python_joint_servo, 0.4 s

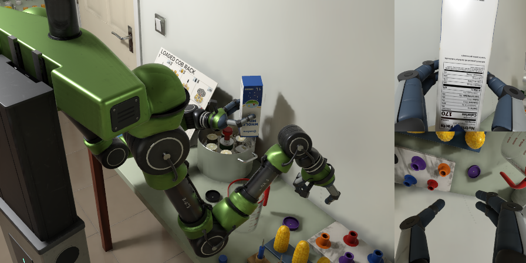R joints 22 15 126 -25 -101 -128, 524 -421 1065, 34 6 -94, -17 98 0, 58, tips 0 -38 146, 12 36 147, -12 37 146. L joints -9 19 79 103 -77 -13, 673 -53 1130, 65 -66 38, -69 -72 -7, 61, tips 0 43 145, 12 -36 146, -12 -36 146. Torso joints 645. Base. Camera -380 -765 1902, 61 55 -57, 69 -72 3
right.servo_j([0.384, 0.264, 2.195, -0.428, -1.770, -2.237])
right.gripper.move(0.058)
right.move_thumb(0.000, -0.038, 0.146)
right.move_index(0.012, 0.036, 0.147)
right.move_middle(-0.012, 0.037, 0.146)
left.servo_j([-0.150, 0.324, 1.380, 1.798, -1.344, -0.229])
left.gripper.move(0.061)
left.move_thumb(0.000, 0.043, 0.145)
left.move_index(0.012, -0.036, 0.146)
left.move_middle(-0.012, -0.036, 0.146)
torso.move(0.645)
base.move(0.000, 0.000, 0.000)

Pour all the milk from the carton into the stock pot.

right.move_index(0.012, 0.037, 0.147)
right.move_middle(-0.012, 0.038, 0.147)
left.servo_j([-0.149, 0.323, 1.383, 1.798, -1.344, -0.228])
left.gripper.move(0.047)
left.move_thumb(0.000, 0.027, 0.143)
left.move_index(0.012, -0.026, 0.145)
left.move_middle(-0.012, -0.025, 0.145)
